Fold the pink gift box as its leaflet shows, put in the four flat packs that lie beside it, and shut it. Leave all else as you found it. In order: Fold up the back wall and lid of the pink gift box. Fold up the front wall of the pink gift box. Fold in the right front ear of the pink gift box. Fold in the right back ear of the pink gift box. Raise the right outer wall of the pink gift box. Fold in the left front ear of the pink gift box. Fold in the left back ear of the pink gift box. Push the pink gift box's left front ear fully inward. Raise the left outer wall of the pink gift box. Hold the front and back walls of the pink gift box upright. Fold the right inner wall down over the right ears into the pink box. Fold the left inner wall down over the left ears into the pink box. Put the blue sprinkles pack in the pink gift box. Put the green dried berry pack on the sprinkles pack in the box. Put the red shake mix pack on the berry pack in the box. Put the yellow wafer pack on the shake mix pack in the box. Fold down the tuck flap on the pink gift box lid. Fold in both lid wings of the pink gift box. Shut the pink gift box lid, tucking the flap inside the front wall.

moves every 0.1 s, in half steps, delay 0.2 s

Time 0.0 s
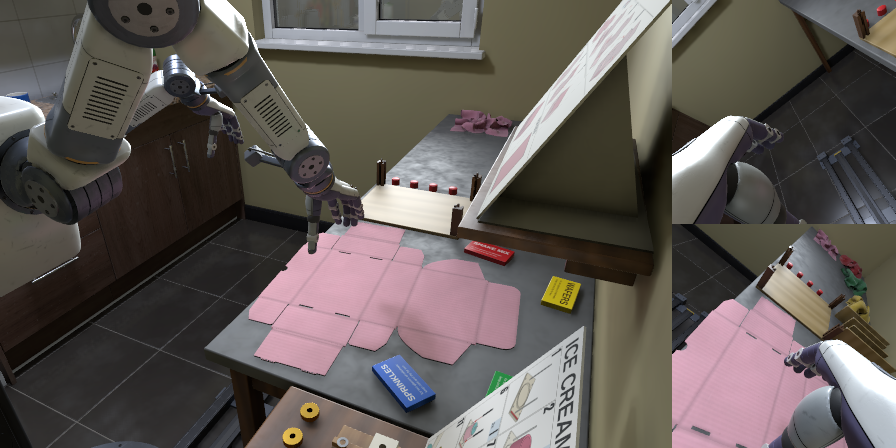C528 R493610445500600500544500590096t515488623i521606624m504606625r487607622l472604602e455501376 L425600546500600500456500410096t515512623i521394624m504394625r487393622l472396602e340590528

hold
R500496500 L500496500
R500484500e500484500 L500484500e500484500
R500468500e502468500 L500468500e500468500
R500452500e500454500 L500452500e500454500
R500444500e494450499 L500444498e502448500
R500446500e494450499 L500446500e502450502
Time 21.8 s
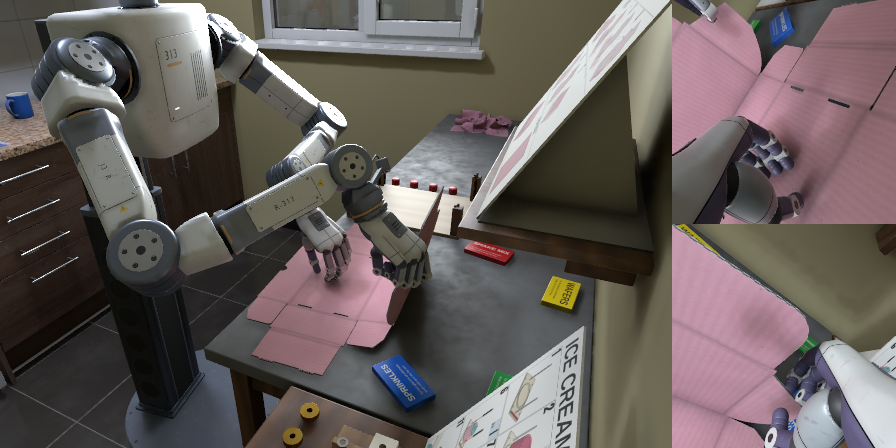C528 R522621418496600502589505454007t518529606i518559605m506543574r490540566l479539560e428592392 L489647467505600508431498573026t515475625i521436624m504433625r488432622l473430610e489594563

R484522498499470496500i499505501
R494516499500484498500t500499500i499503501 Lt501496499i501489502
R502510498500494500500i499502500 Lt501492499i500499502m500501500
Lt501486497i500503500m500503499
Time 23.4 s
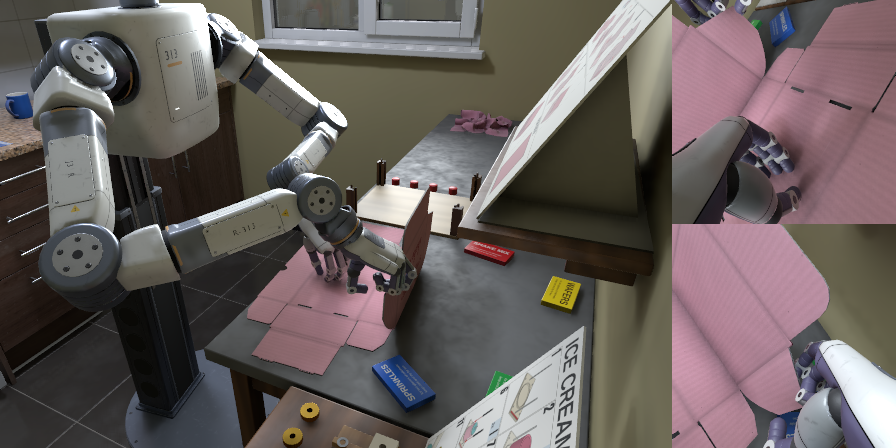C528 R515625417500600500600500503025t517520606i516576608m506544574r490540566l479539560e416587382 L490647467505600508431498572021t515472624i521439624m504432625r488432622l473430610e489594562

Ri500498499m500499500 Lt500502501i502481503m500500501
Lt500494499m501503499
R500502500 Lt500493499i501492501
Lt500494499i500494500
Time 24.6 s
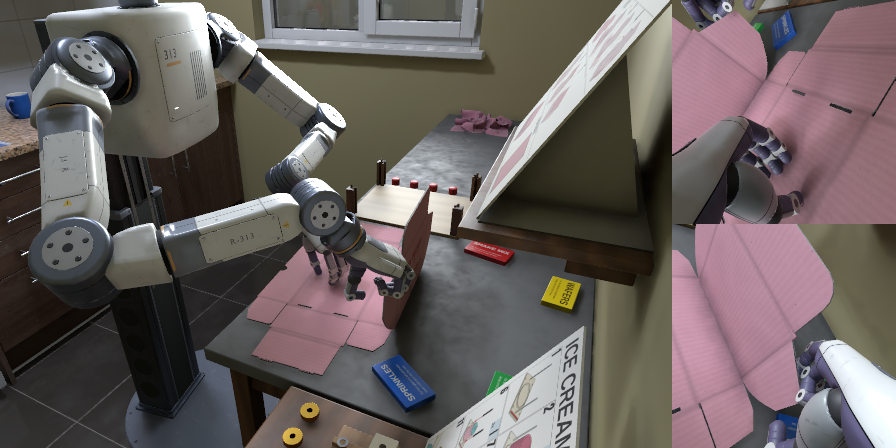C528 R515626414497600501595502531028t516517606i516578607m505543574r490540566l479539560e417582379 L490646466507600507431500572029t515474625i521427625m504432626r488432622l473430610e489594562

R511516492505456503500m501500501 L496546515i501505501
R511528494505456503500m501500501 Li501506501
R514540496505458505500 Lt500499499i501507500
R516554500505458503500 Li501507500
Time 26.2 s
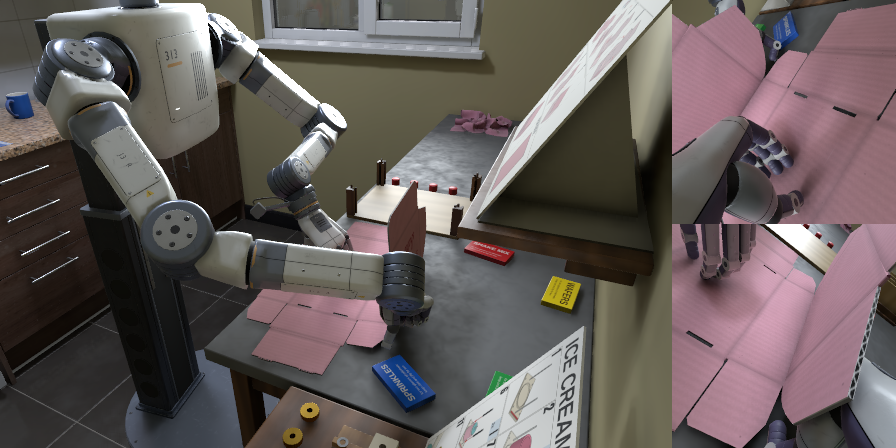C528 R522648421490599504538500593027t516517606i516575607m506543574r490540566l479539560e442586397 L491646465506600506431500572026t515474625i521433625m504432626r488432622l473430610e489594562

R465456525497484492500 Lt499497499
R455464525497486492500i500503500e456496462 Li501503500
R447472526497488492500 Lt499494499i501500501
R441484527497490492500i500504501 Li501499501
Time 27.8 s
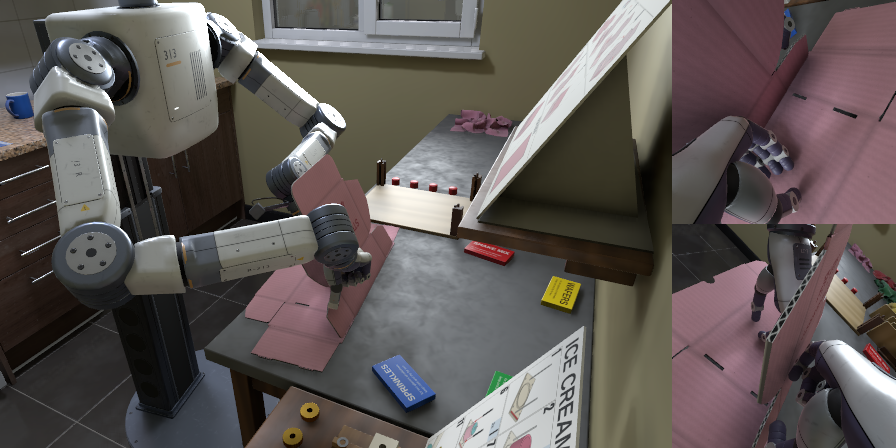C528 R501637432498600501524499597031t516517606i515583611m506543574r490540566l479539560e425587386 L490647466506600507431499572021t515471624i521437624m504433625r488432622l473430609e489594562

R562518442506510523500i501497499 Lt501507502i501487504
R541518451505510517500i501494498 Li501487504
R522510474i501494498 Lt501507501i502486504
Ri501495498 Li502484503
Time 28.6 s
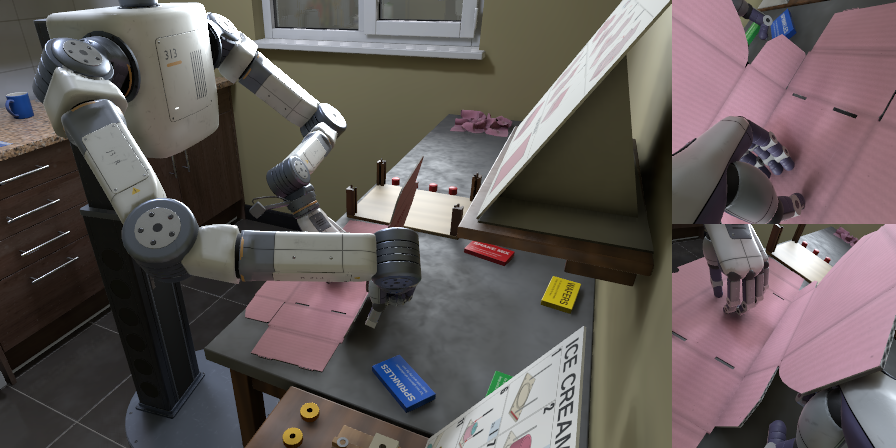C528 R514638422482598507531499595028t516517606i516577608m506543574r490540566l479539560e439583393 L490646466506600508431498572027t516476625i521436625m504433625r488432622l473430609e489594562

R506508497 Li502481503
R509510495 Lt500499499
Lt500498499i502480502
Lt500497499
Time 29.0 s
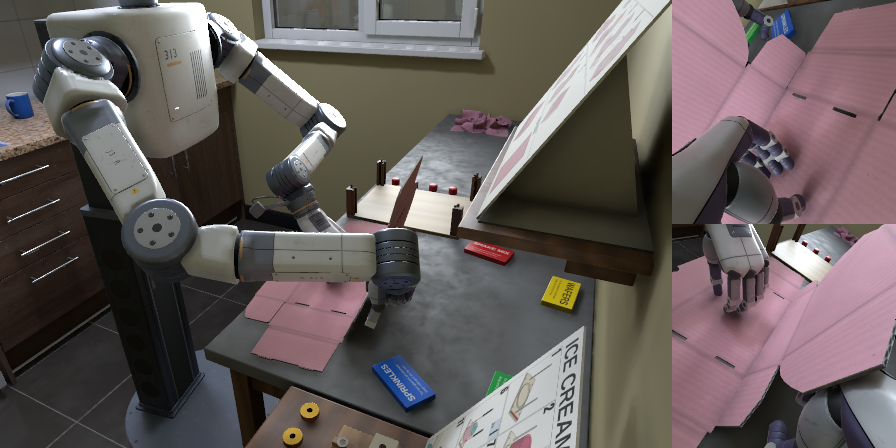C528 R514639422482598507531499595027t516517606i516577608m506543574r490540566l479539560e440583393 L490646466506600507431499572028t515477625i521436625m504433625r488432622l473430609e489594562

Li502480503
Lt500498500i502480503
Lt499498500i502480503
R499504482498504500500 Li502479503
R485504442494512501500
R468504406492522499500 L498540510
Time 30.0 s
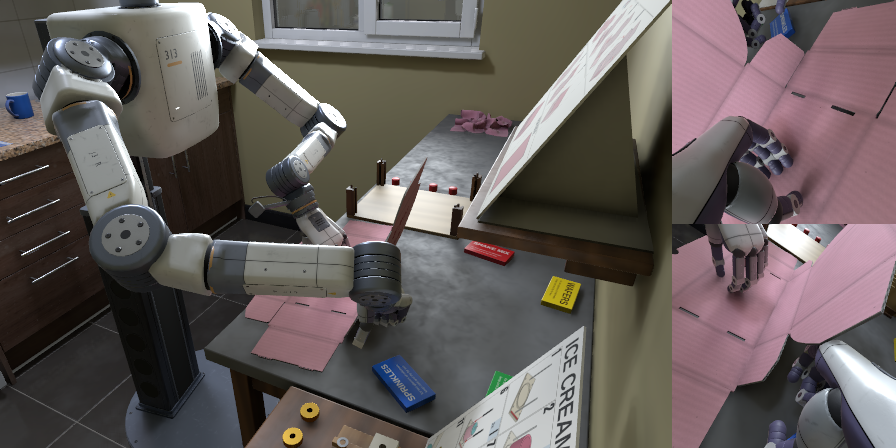C528 R507639405486599504546503589027t516517606i516577608m506543574r490540566l479539560e424582382 L489646467505600509431497572027t515474624i521431625m504432625r488432622l473430609e489594562

R441506501496538486500 L512482502504520501500t501523500i500469490m500477500r500481500l500480494e522470509
R431506523496540488500 L519480505500532500500t500514499i498504502m500485499r500483498l501492496
R421506536499540490500 L519486507500538500500t500505499i498518509l500496498
R416508549499540492500 L519492507500540502500i499517507l500498499
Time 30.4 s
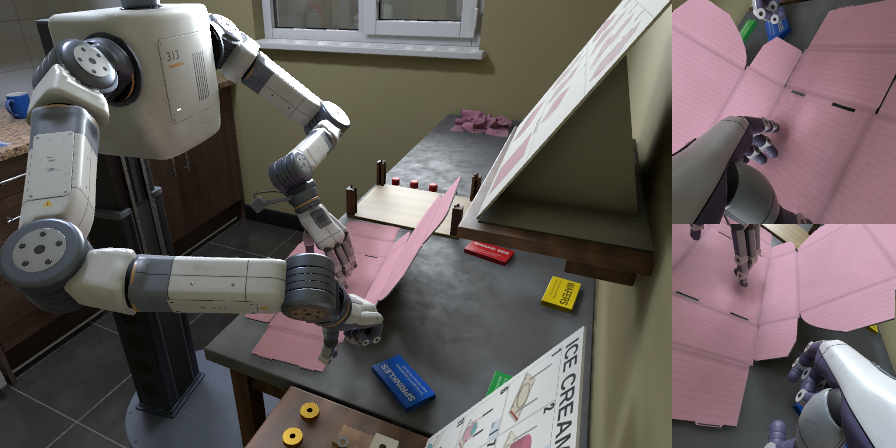C528 R497640401497600503568500573027t516517606i516577608m506543574r490540566l479539560e401580374 L491644468504599511437494578096t515506625i523378616m504402626r487405623l472401605e493589564

R425508564499540494500 L519496503500540502500
R433508579501540496500 L521496505498540502500
R442506586501540496500 L521498505498540502500
R449506589501542496500 L521500507498538502500
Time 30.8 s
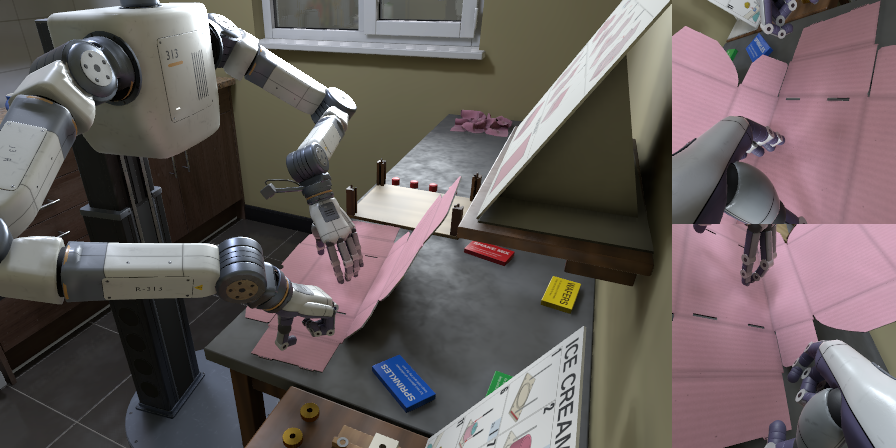C528 R481641411503600501586497552027t516517606i516577608m506543574r490540566l479539560e383574371 L494642469507599510461494592094t515509624i521401626m504398625r487397621l472398604e497582569

R456510585502542498500 L519500505498538502500i500496499
R464512584502542498500 L521502505498538502500e521458505
R472512585499542496500 L519504503498540502500
R479514586499542496500 L521506505500540500500
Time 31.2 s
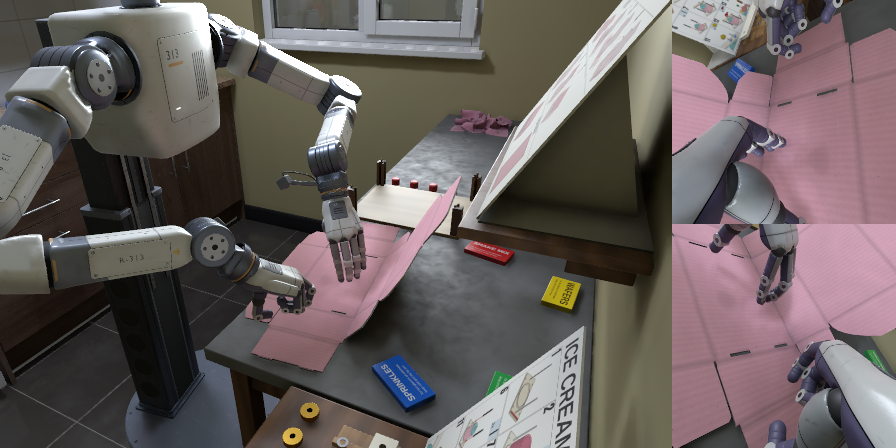C528 R471642429506600501596494526027t516517606i516577608m506543574r490540566l479539560e375586380 L498641470508599507488494599095t515509624i521400626m504398625r487397621l472398604e500575571

R483516588499542496500 L519508507500540500500
R485518591498542498500 L521510505498538500500
R490520597498542498500 L521514505498540502500
R497522598500542498500 L519510503498534502500
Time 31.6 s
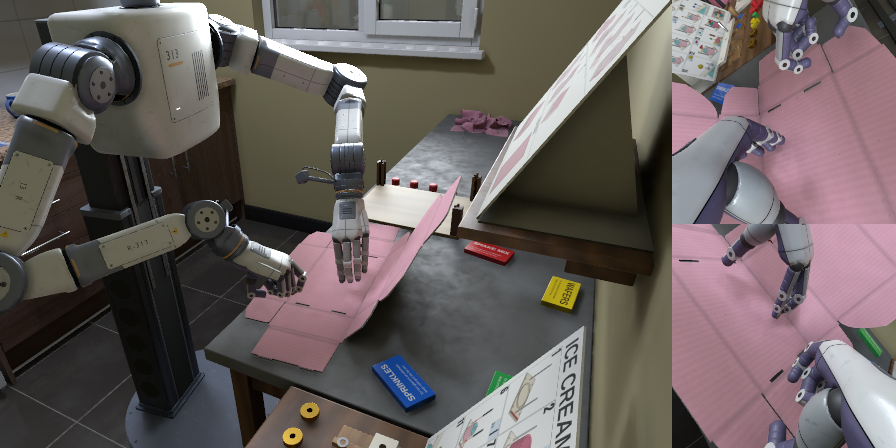C528 R466645447508600500600492496027t516517606i516577608m506543574r490540566l479539560e369607404 L502643471509600504516494599096t515509624i521398625m504398625r487397621l472398604e504568570

R503526599499540496500
R507522586499534496500e507536624 L502502500500506500500
R504510552 L498502500
R502504516500506500500
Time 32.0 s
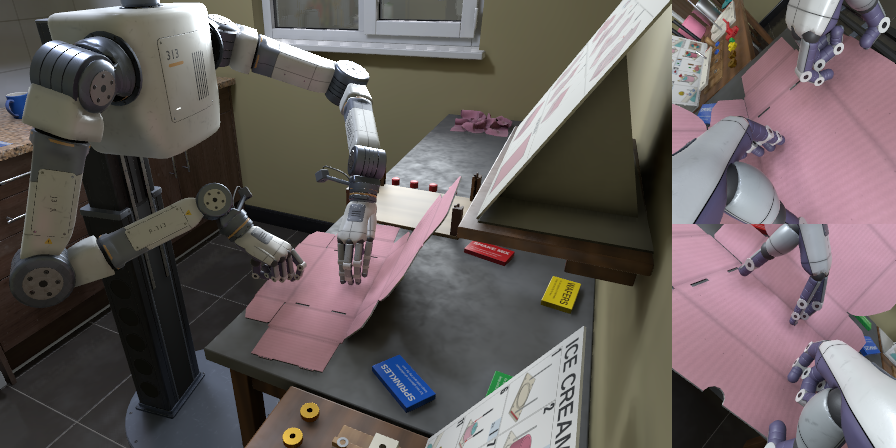C528 R466650466509600497594490468027t516517606i516577608m506543574r490540566l479539560e369618434 L505644471508600502533496594096t515509624i521398625m504398625r487397621l472398604e504568569

hold
R501502496500500500500
R500500500
R492498503494498489500 L493502509500498500500
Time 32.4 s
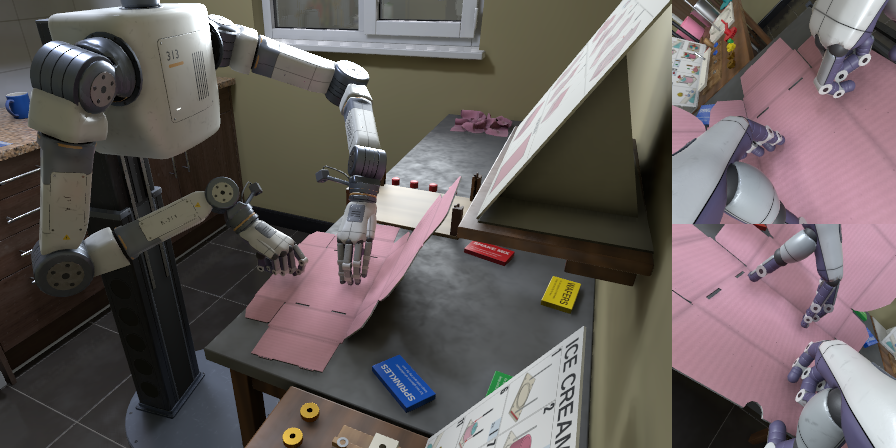C528 R467650470509599496592490463027t516517606i516577608m506543574r490540566l479539560e369619437 L505644471508600502534495594096t515509624i521398625m504398625r487397621l472398604e504568569

R483496507490496477500 L486504514500496500500
R481504505489496469500 L486510512500496500500
R490516503489498467500 L491514505e498502502
R500520500490498471500 L498522502e499504496
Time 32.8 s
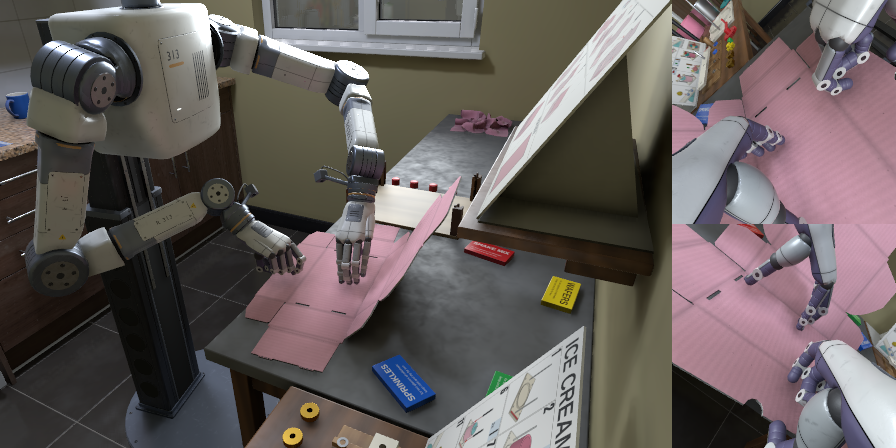C528 R465650470517598493592482465027t516517606i516577608m506543574r490540566l479539560e366618435 L504645473508600502532495595096t515509624i521398625m504398625r487397621l472398604e504568570

R508516499490498477500 L502522500
R515508494494500487500 L502526502
R521504491 L502530502
R521494489502500502500 L503530504m499498502
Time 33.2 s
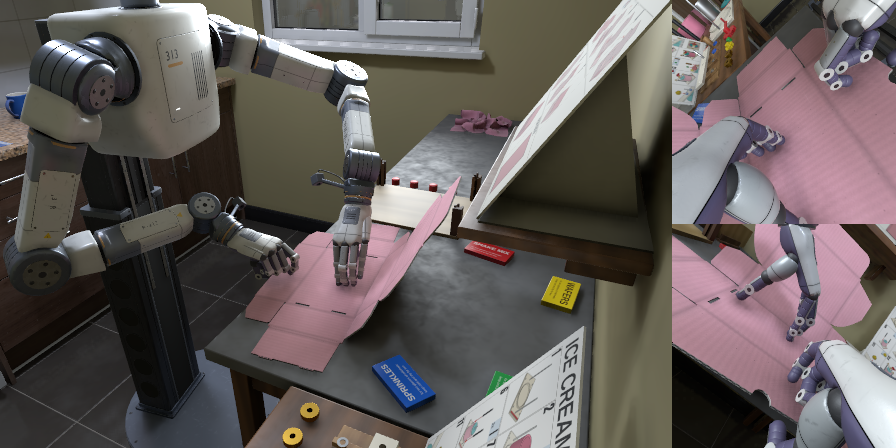C528 R466653471537592486586460468027t516517606i516577608m506543574r490540566l479539560e361615433 L503647473508600500532497595095t515509624i521398626m505399624r487397621l472398604e503569571

R515484490503500508500 Lm499497502
R510472488505500509500
R512462488507498509500 L501528504i500499500m498497503
R518456485507498507500 Lm498496503
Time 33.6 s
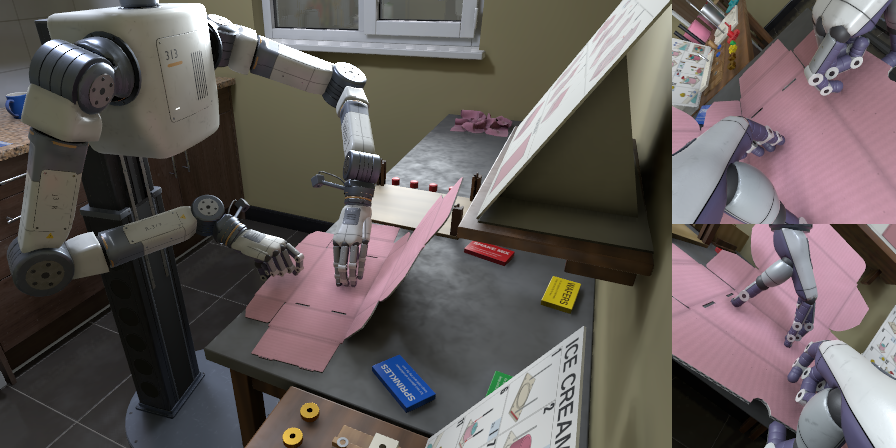C528 R468651469536592486586461468028t516517607i516577608m506543574r490540566l479539560e363616433 L503647473508600498532500595095t515509624i521398626m505399624r487397621l472398604e503570571

R524452484507498505500e526506488
R535448480506498497500t499502499
R545448477504496489500t498502499 Lm499495502
R556454469504496483500 Li501498499m500495502
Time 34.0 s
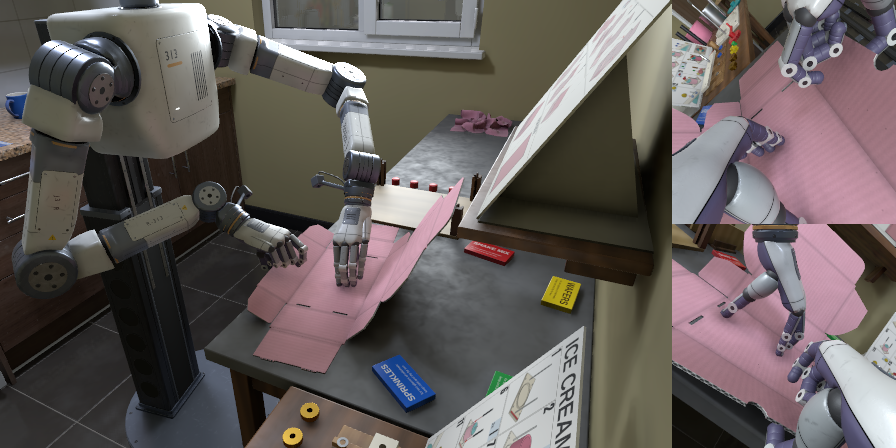C528 R471642467532594491588467467029t517516607i516577608m506543574r490540566l479539560e367617430 L503647472508600497532500595095t515509624i520398626m503399625r487397621l472398604e503570571

R568462467503496481500t499503499 Lt501500500
R572480467503496481500t500503498 Lm502500502
R572500467503496481500e536500472 Lt501501500i501499499m503501502
R561516473502498486500e531500477 Lm504502502
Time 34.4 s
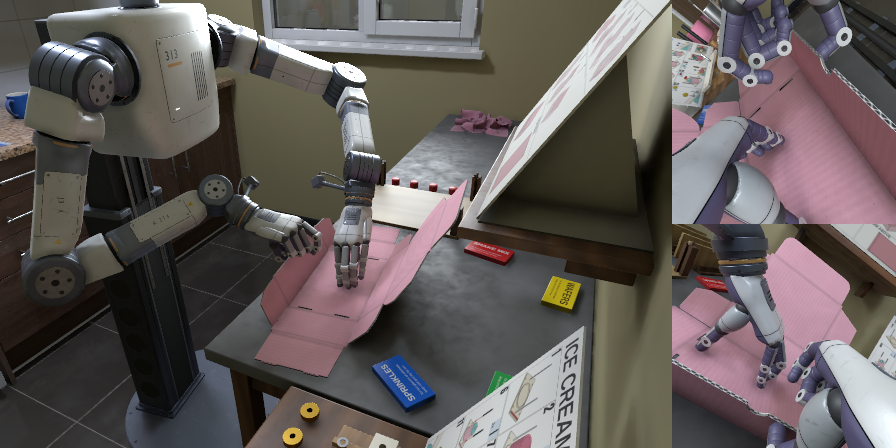C528 R481634462542591494586459469029t516516607i516577608m506543574r490540566l479539560e372618427 L504647472509600497531500595096t514508624i521398625m501394625r487397621l472398604e503570571

R545522479501500492500 Lt501501500i501497499m504500502
R528516488499500496500 Lt501496501i500499500m503501501
Lt500491502i500502501m503503501
R488496500505498505500 Lt500488502i500505501m503504501
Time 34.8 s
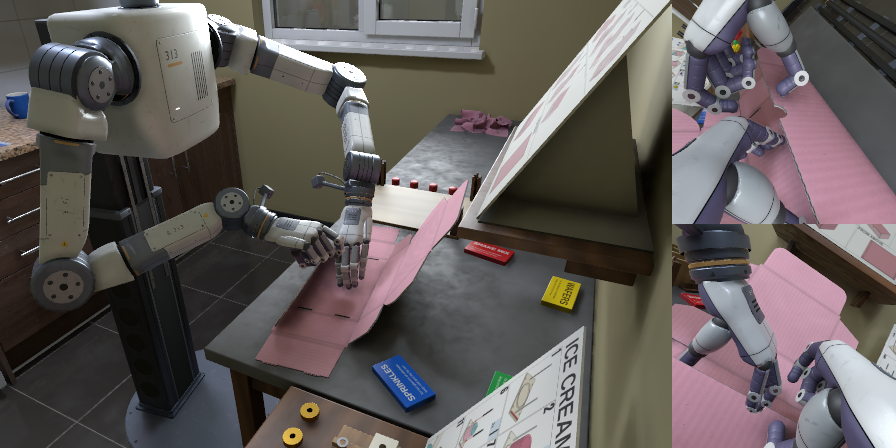C528 R493636457551586496581450470028t517517607i516577608m506543574r490540566l479539560e378618423 L504647472509600497531501595096t515508624i521398625m501393625r487397621l472398604e503570571

R459488508514496510500 Lt500490502
R437492512517494516500 Lt501492502
R427502513517494516500t499499500 Lt501496501i500504501
R428518505514496514500e443472472 Lt501498500i500503501
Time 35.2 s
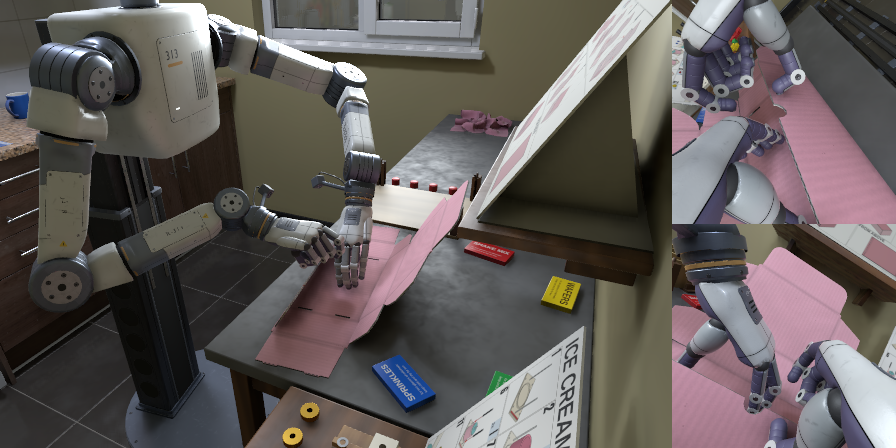C528 R488634459548588502584455469025t516519606i516577608m506543574r490540566l479539560e374616421 L504647472509600498531500595095t514505625i521397625m501393624r487397621l472398604e503570571

R435530496514496510500t499495502i499503502e440466467 Lt501499500m503503501
R454530462511496504500t500491511i499511515e447456445 Lt501500500i500502501
R473520427508496497500t500487516i499512515e456444426
R484512407507498493500t501490513i500508510e463434419 Lt501501500
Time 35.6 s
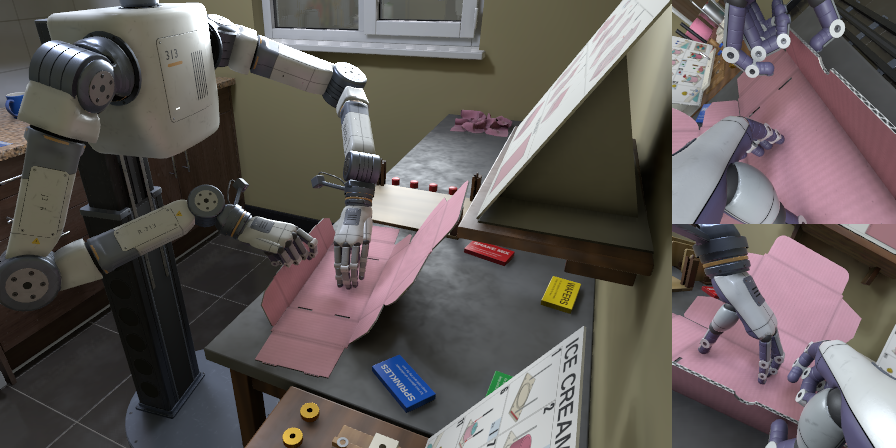C528 R474637459540591512588465468030t515516607i516579610m506543574r490540566l479539560e362609414 L504647472509600498531500595096t514505625i521397625m501393624r487397621l472398604e503570571

R484508405507498493500t500495507
R480506410505498495500t500499502 Li500501500
R479504412505496495500t499500501 Lt500499500i500502500
R485504440503498495500
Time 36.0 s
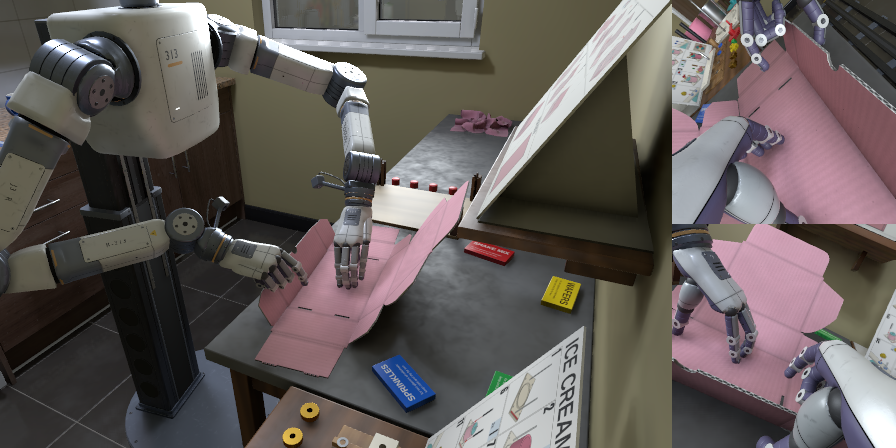C528 R470639444544588517587463468047t516505623i515590624m506543574r490540566l479539560e356599402 L504647472509600498531500595096t515506625i521397625m501393624r487397621l472398604e503570571

R496504470t500499500 Lm503503502
hold
Lt501500500
hold
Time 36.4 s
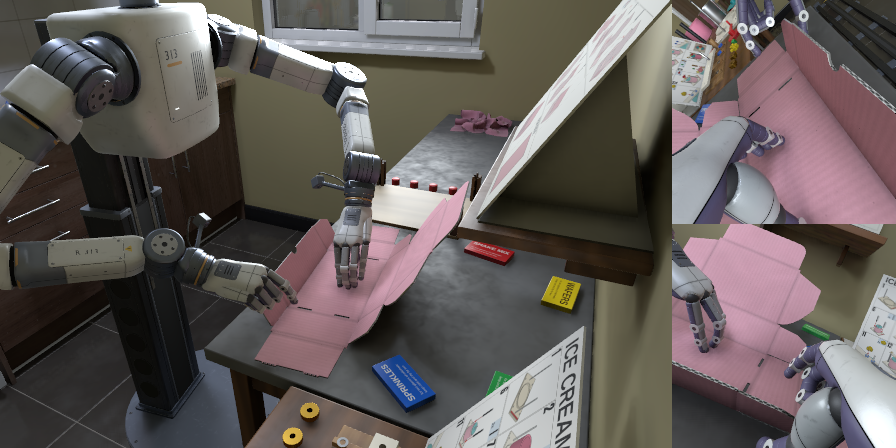C528 R467640432546587520586461468047t515504624i515590624m506543574r490540566l479539560e351590395 L503647472509600497531500595096t514507624i521399626m501394624r487397621l472398604e503570571

R502502500
Li500499500
R500500500
R500498500
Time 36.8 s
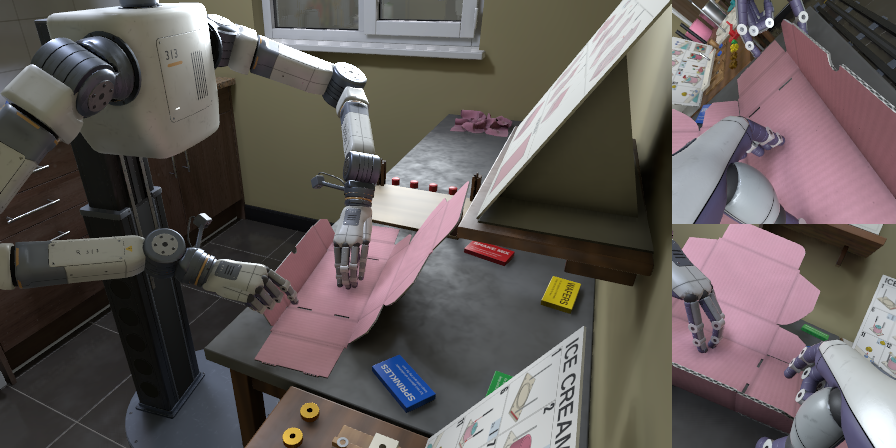C528 R467640432546587519586461468047t515504624i515590624m506543574r490540566l479539560e351590395 L503647472508600497531500595096t515507624i521398626m501394624r487397621l472398604e503570571

Lt500501500
hold
hold
Lt501500500
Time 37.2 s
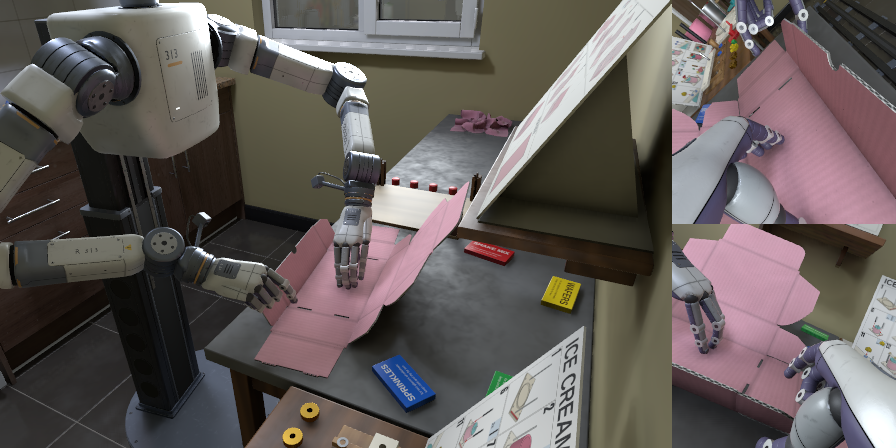C528 R467639432546587519586461468047t515504624i515590624m506543574r490540566l479539560e351590395 L503647472509600497531500595096t515507625i521397625m501393624r487397621l472398604e503570571

R507502493500498498500 Lt500498501i500502501
R522504474500496488500
R543504461504492485500 L499528508t500498501
R562500468512492498500 Lt501497501i500503501m503504502
R580492484519494515500
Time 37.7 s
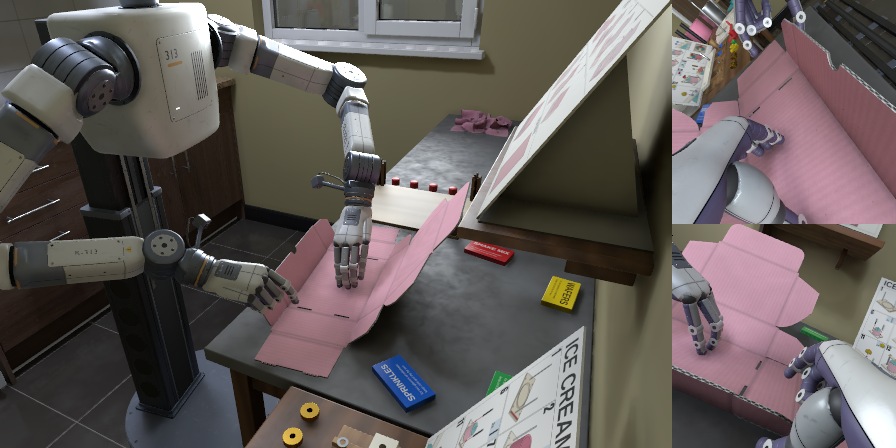C528 R469640429550584520585457470047t515504624i515590624m506543574r490540566l479539560e351590396 L503647472509600497531500595096t515506625i521397625m501393624r487397621l472398604e503570571

R590492505520496527500t497501500
R583496526517498532500e625502455 Lt500495501i500504501
R566500547513500530500t497502500e603522488 Lt500495501
R547506558510500527500
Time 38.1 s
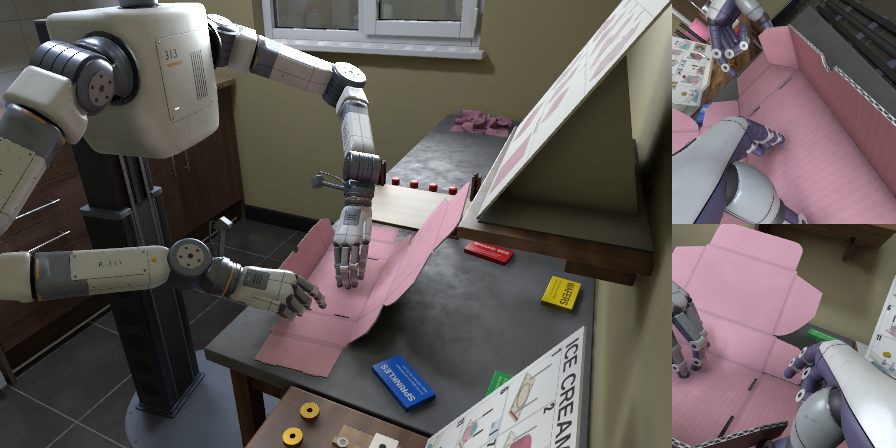C528 R484638428540586532590470469048t513503623i515590624m506543574r490540566l479539560e374588382 L503647472509600498531500595096t515506625i521397625m502393624r487397621l472398604e503570571

R529512558508500525500t500502500 Lt500497501i500504501
R512514541509498521500t502502500 Lt500499501i500503501
R490506487511500517500
R476498435514500510500 Lt500499500i500502501m502504502
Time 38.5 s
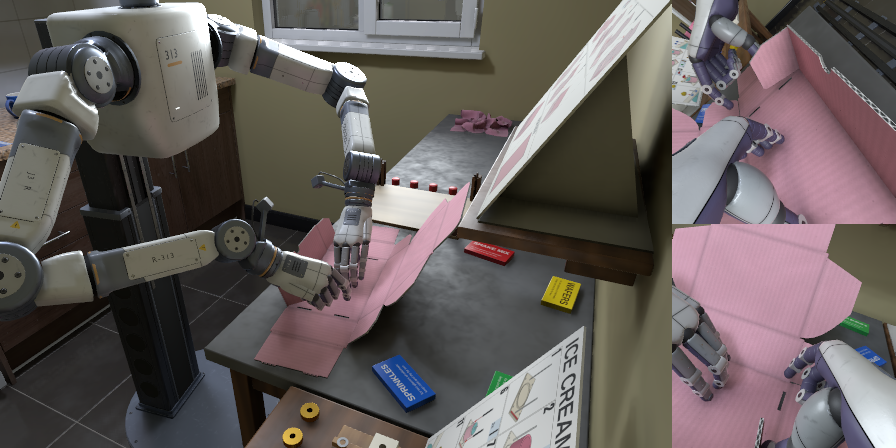C528 R492640440523589538594489467047t510504623i515590624m506543574r490540566l479539560e388594384 L503647472508600498531500595096t515505625i521397625m502393624r487397621l472398604e503570571

R479494404513500508500t502500499 Li500503501
R495498398515500508500t503499500 Lt500497501
R515500401513500506500
R533506408513500506500 Lt500498501
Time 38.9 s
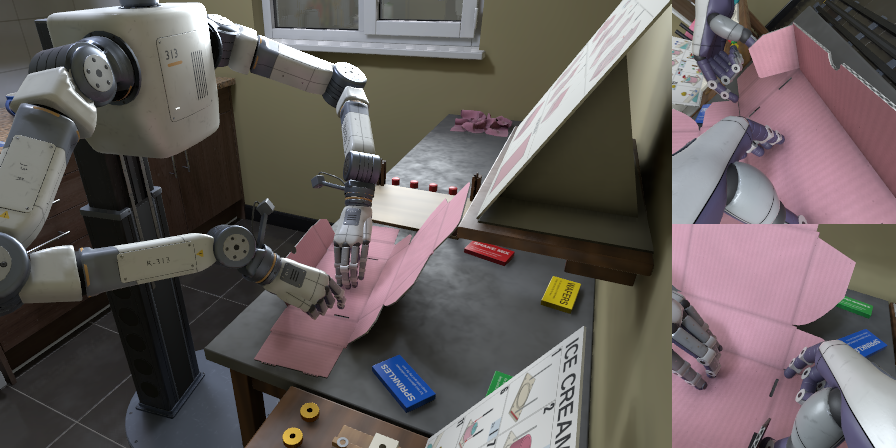C528 R487639430517588545594498467046t513506623i515590624m506543574r490540566l479539560e384584377 L503647472509600498531500595096t515506625i521397625m501393624r487397621l472398604e503570571

R552520427513500506500
R564530458513502506500 Lt500496501i500504501
R559528503511500504500 Lt500495501m503505502
R539514532505500503500t500498501i500502501
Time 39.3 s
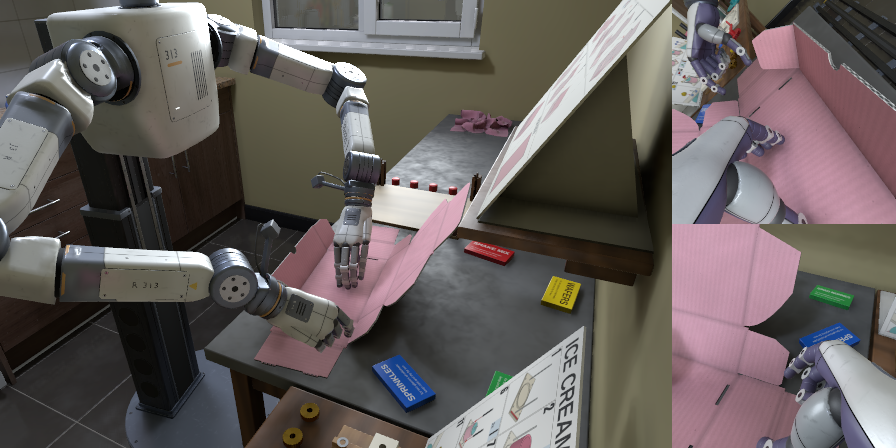C528 R493640412514584553594505467047t515505623i515590624m506543574r490540566l479539560e388574371 L503647472509600498531500595095t515506625i521397625m501393624r487397621l472398604e503570571

R496492539496500501500 Lt500496501
R463476534490500500500t500496501i500503501 Lt500498501i500503501m502504502
R447470540487500496500i500502501 Lt500499501
R454474556487500496500t500495500i500503501e467498499 Li500502501
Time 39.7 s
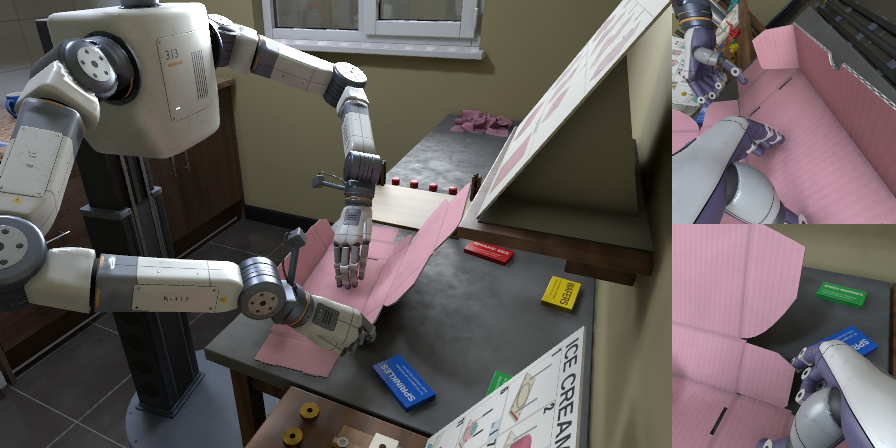C528 R498642417512583555594508467050t515503624i515593625m506543574r490540566l479539560e392578373 L503647472508600498531500595096t515505625i521397625m502393624r487397621l472398604e503570571

R476480566490500498500i500502500e487518510
R493492572490498498500t500495500i500505500 Lt500497501i500503501
R497512575490498500500t501494500i501504500 Lt501495501i500503501
R493530574490500500500t501488499i502506499
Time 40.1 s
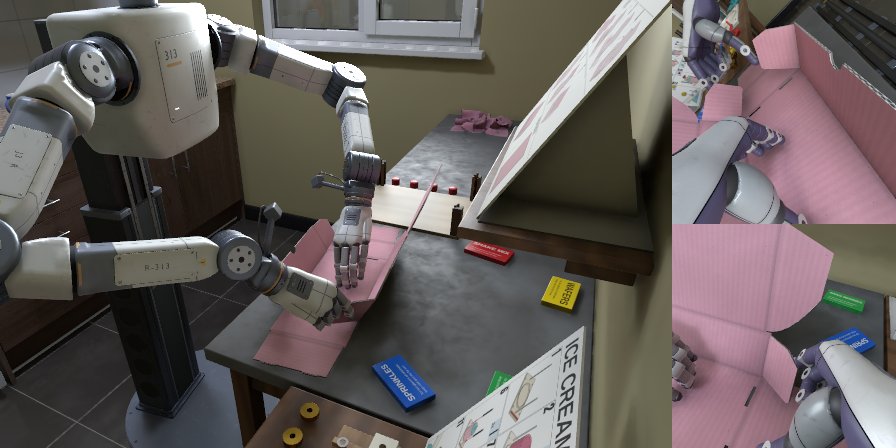C528 R491636427515587547594502467055t514500625i514597625m506543574r490540566l479539560e389581374 L503647472508600497531500595095t514506625i522398626m503394624r487397621l472398604e503570571

R500538565t499482497
R502542556498498502500t495470493i502503499
R507544547t490465490i502502499
R516532540t497486494
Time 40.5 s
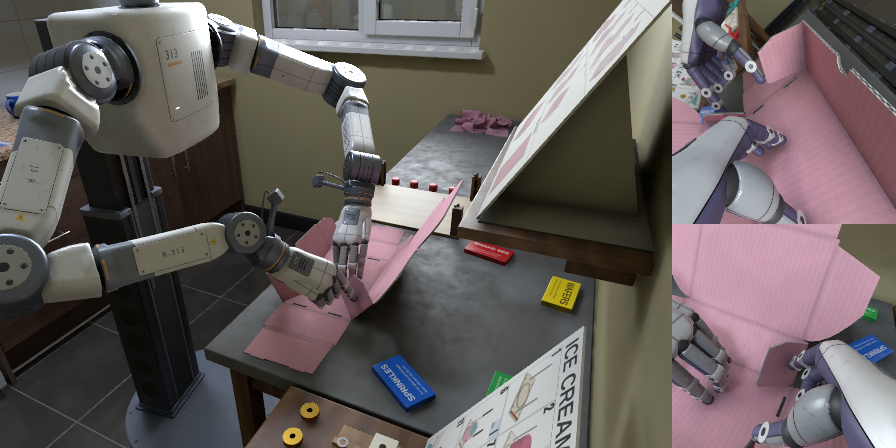C528 R491640440516589543594500466059t519500626i515604624m506543574r490540566l479539560e391592382 L503647472508600497532500595093t513505625i523399626m504394624r487397621l472398604e503570571

R517526530t501494497
R515520520t502501501
R510512511t503505503i500505498
R504504497t501508504
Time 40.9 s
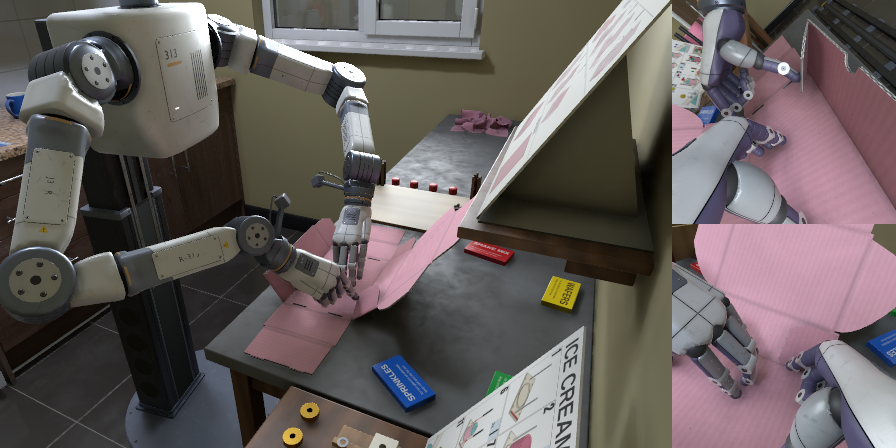C528 R493645448515589543594500467078t514480619i516602625m506543574r490540566l479539560e394598387 L503647472508600497532500595094t513505625i522399626m504394624r487397621l472398604e503570571

R494490475t500509503i499506498 Lt502498500i498501500
R487478453t500519503i499493500e482458460 Lt502500500i498500500
R480472434t500517500i499489501 Lm500502501
R478472422t499514495i499487499 Lt502501500
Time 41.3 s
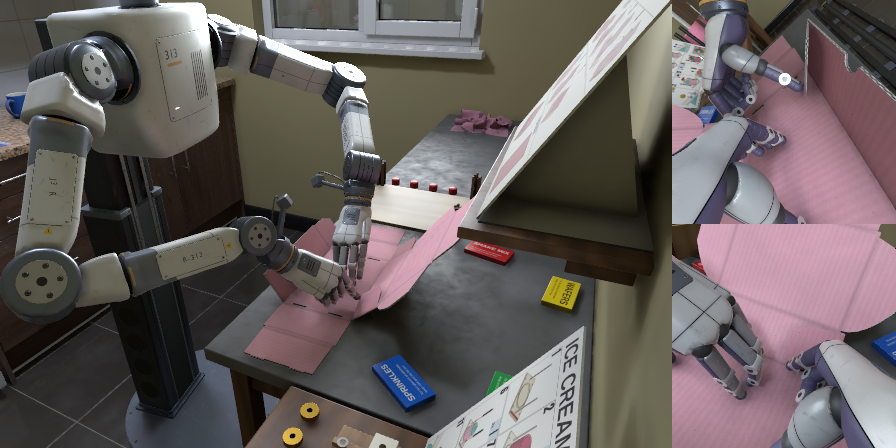C528 R492644446515589542594500467069t515490623i516604624m506543574r490540566l479539560e393595384 L503647472508600497532500595094t513505625i522400626m504394624r487397621l472398604e503570571

R475482417t500511488i500488490
R476492423500496500500t500511484i500487483 Li499499499
R478500447493484497500t500505491i501489485
R481502470487474496500t500505493i500497492 Lt502501500
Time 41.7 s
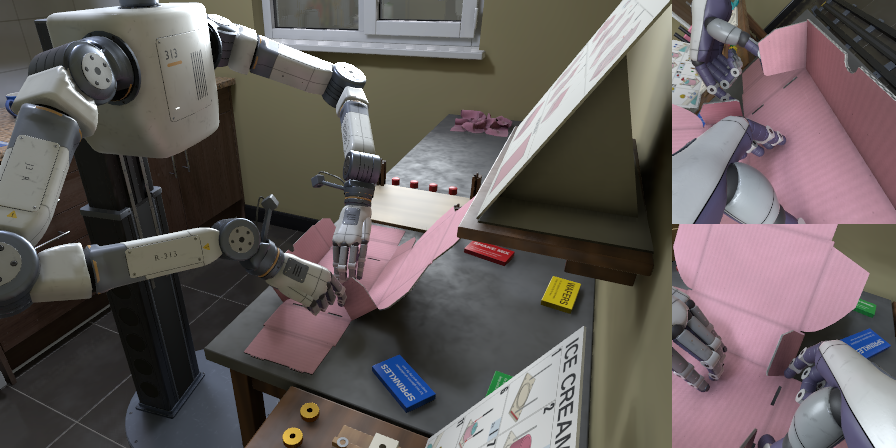C528 R487639433515589542594499467042t515508619i515587623m506543574r490540566l479539560e387584377 L503647472508600497533500595095t513506624i522399626m504394624r487397621l472398604e503570571

R480506487483468494500t500501499i500500501
R480506491483466494500t501512496i501492497m500500498r500500498l500500498
R479508493483466494500t500500501i500499499m500500501r499500500l501500500
R479508493485466494500t500499499i500501499m500500501r500500501l500500501
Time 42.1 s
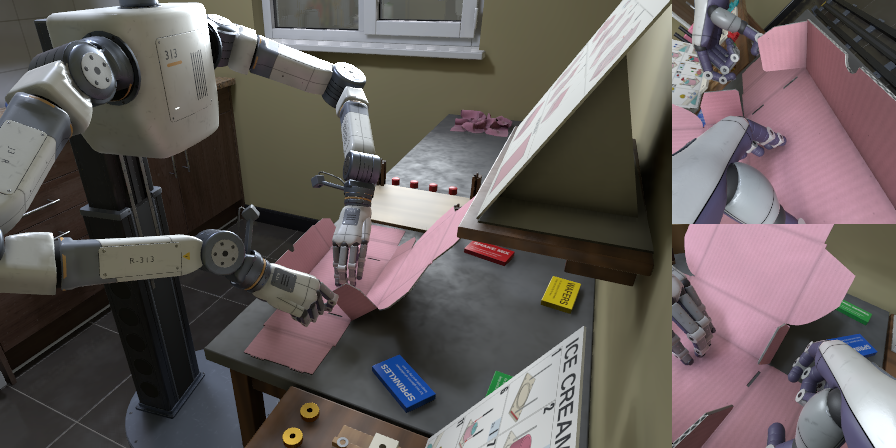C528 R482639425512592538598495482030t516516608i516578609m506543574r490540566l479539560e384574371 L503647472508600497532500595094t513507624i522400626m504395624r487397621l472398604e503570571

R477510495485466494500r500500501l500500501
R475512498485466494500i500501500
R474512500483468494500 Lt502501500
R472514502483468494500 L503532506
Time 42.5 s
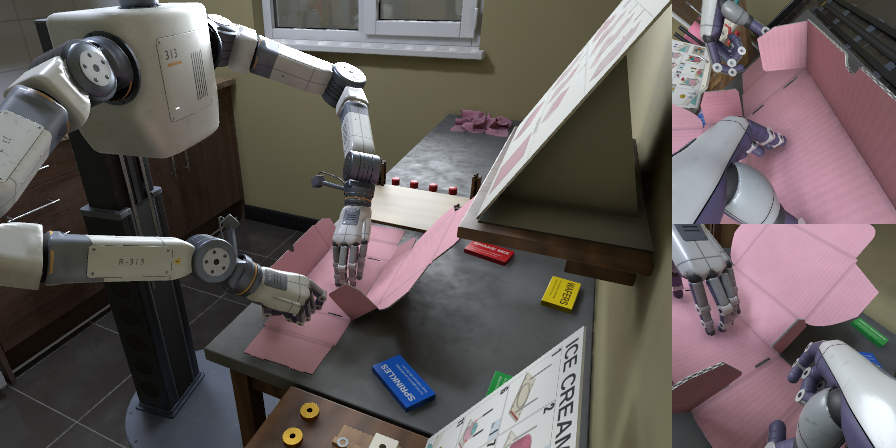C528 R476641424508596528599489510027t516517607i516577608m506543574r490540566l479539560e383566368 L503647472508600497532500595094t513507624i522400626m504395624r487397621l472398604e503570571

R472516504483468494500 L503538506
R476518504485466494500 L503544506
R483522505485466496500
R491526505485466496500
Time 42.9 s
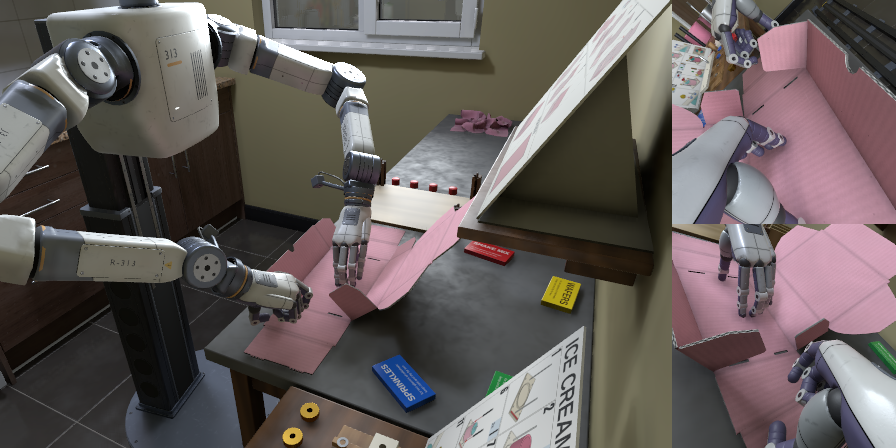C528 R470643425507598517593487533028t516517607i516576608m506543574r490540566l479539560e383563367 L503647472508600497532501595095t513508624i522401626m504395624r487397621l472398604e503570571

R496532511483466494500
R500530510485472494500
R503520504491484497500
R504508499498494500500
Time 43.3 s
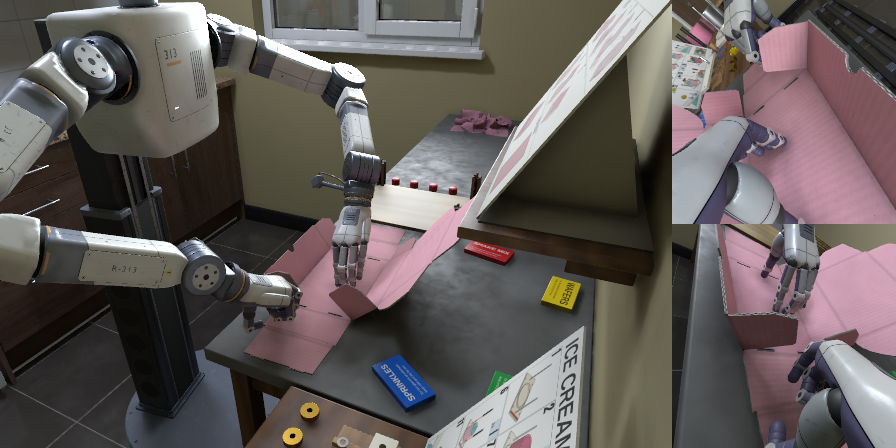C528 R467648427508599508582489556028t516517607i516576608m506543574r490540566l479539560e386564367 L503647472508600496532501595095t513508624i522401626m504396624r487397621l472398604e503570571

hold
hold
hold
hold
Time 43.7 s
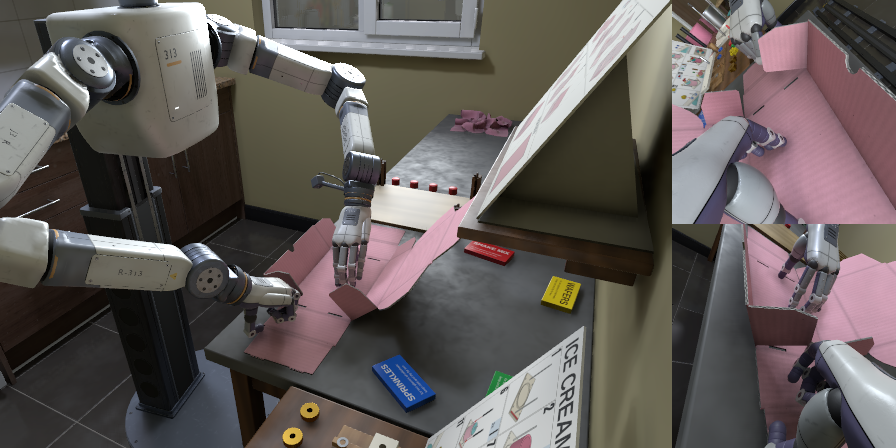C528 R467649427509599506580489560028t516517607i516576608m506543574r490540566l479539560e387564367 L503647472508600496532501595095t513508624i522401626m504396624r487397621l472398604e503570571

R505504495
R507506495
hold
R508504497
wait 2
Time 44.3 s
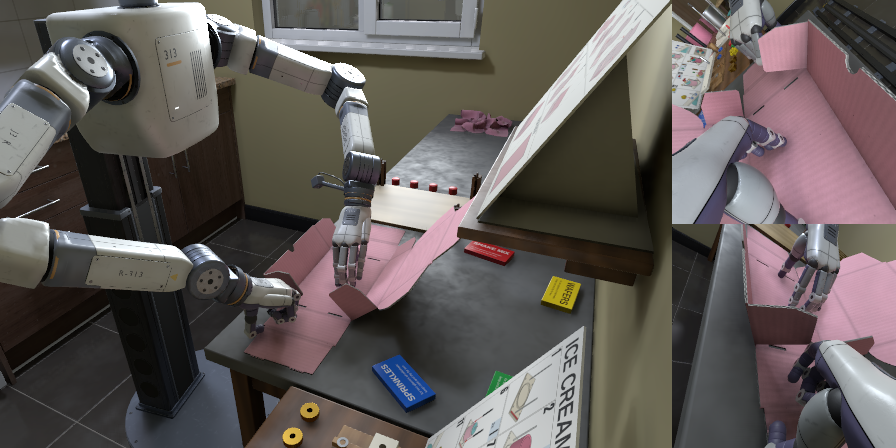C528 R467649427509599506580489560028t516517607i516576608m506543574r490540566l479539560e387564367 L503647472508600496532501595095t513508624i522401626m504396624r487397621l472398604e503570571

R490506512500508502500
R477508524500516502500
R483512521500514500500
R501514508
R514514500
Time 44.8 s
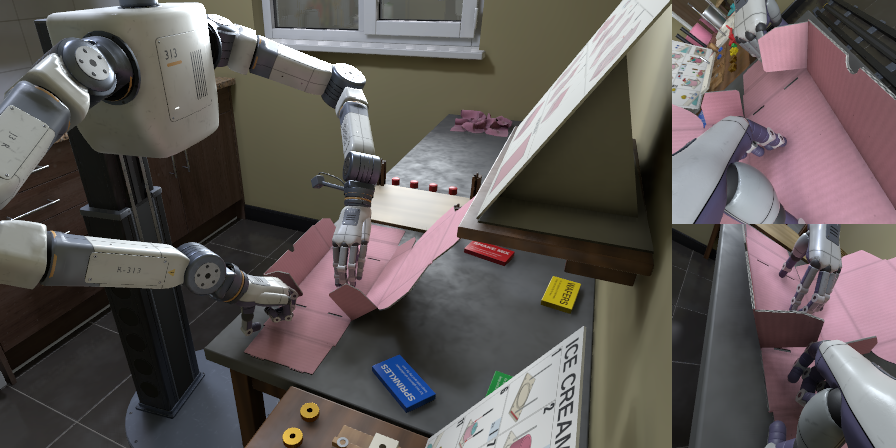C528 R464650430509599505583490554028t516517607i516576608m506543574r490540566l479539560e383567368 L503647472508600496532501595095t513508624i522401626m504396624r487397621l472398604e503571571

R516510500
R518508501
R521508507
R526508508
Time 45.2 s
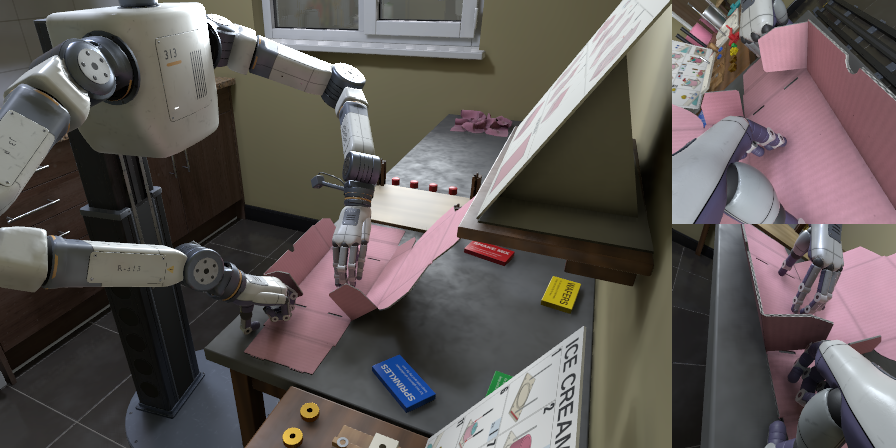C528 R465651431509599505584490553028t516517606i516576608m506543574r490540566l479539560e385569369 L503647472508600496532501595095t513508624i522401626m504396624r487397621l472398604e503570571

R524506509
R521502505
R519494505t500503499 L505544507
R517486506t500504499
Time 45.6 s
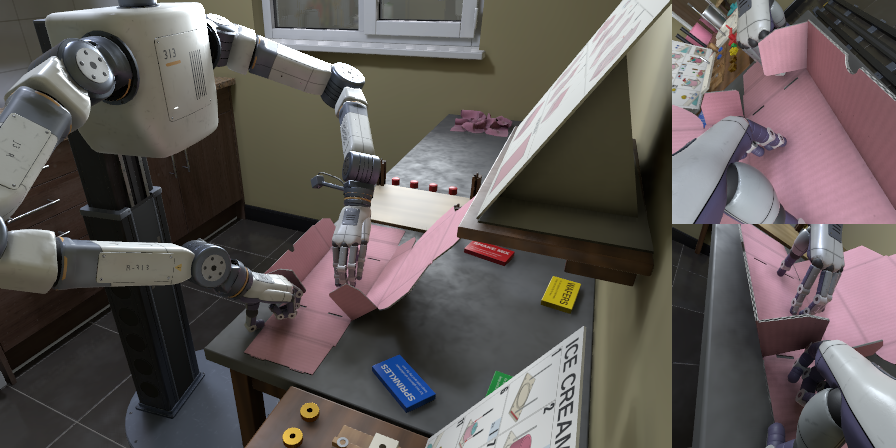C528 R467651432508600504584491553030t516514607i516576608m506543574r490540566l479539560e387571369 L503647472508600496532501595094t513508624i522402626m504396624r487397621l472398604e502571571

R517476507t499506498
R520468511502510500500t499507497
R522464515502522500500
R525464518502532498500t499508495
